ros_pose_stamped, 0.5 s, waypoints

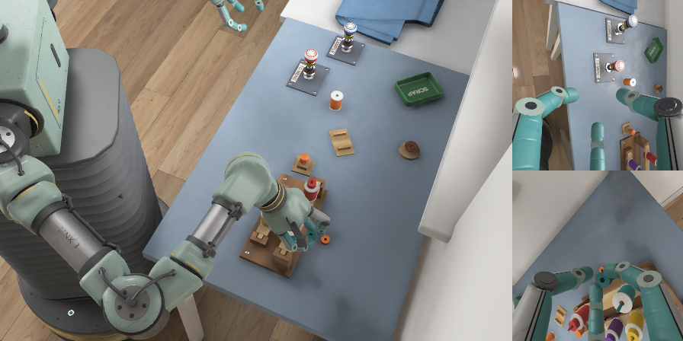R 598 -324 162, 54 -10 -84, -82 16 -55, 17, tips 0 -15 145, 17 8 146, -15 6 146. L 521 248 229, 55 1 -84, 84 -1 55, 54, tips 0 35 147, 30 -17 147, -30 -18 147. Camera 431 -798 1184, 6 53 -85, 99 -11 0
right_pose: {position: {x: 0.5984, y: -0.3243, z: 0.1616}, orientation: {x: -0.608, y: 0.740, z: -0.221, w: 0.183}}
right_gripper: {position: 0.0171}
right_thumb: {thumb_x: 0.0000, thumb_y: -0.0149, thumb_z: 0.1451}
right_index: {index_x: 0.0170, index_y: 0.0079, index_z: 0.1462}
right_middle: {middle_x: -0.0148, middle_y: 0.0062, middle_z: 0.1461}
left_pose: {position: {x: 0.5206, y: 0.2482, z: 0.2292}, orientation: {x: 0.680, y: 0.675, z: 0.205, w: 0.200}}
left_gripper: {position: 0.0541}
left_thumb: {thumb_x: 0.0000, thumb_y: 0.0350, thumb_z: 0.1467}
left_index: {index_x: 0.0303, index_y: -0.0174, index_z: 0.1466}
left_middle: {middle_x: -0.0305, middle_y: -0.0178, middle_z: 0.1471}

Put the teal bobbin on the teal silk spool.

right_pose: {position: {x: 0.5667, y: -0.2880, z: 0.1691}, orientation: {x: -0.622, y: 0.731, z: -0.214, w: 0.183}}
right_gripper: {position: 0.0024}
right_thumb: {thumb_x: 0.0000, thumb_y: -0.0154, thumb_z: 0.1450}
right_index: {index_x: 0.0122, index_y: 0.0071, index_z: 0.1441}
right_middle: {middle_x: -0.0097, middle_y: 0.0055, middle_z: 0.1443}
left_pose: {position: {x: 0.5207, y: 0.2483, z: 0.2292}, orientation: {x: 0.680, y: 0.675, z: 0.205, w: 0.200}}
left_gripper: {position: 0.0543}
left_thumb: {thumb_x: 0.0000, thumb_y: 0.0347, thumb_z: 0.1465}
left_index: {index_x: 0.0300, index_y: -0.0171, index_z: 0.1468}
left_middle: {middle_x: -0.0305, middle_y: -0.0179, middle_z: 0.1470}
